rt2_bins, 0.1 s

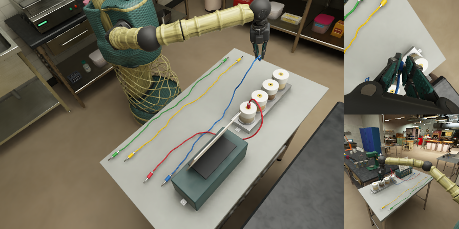R 951 -132 222, 13 10 -99, 96 25 15, 14. Camera 1136 -1063 968, -41 45 -79, 85 51 -15

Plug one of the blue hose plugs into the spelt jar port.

0 135 112 129 114 126 134 255
